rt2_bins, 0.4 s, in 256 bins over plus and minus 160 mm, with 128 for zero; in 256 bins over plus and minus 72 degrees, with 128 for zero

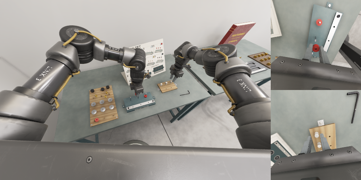R 677 -308 57, 0 0 -100, -94 -33 0, 29. L 485 2 103, 0 0 -100, -94 -33 0, 23. Base. Camera 124 2 645, 59 2 -81, 3 -100 0

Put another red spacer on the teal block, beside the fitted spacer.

0 128 128 128 128 128 128 188 133 122 116 128 128 128 255 128 128 128
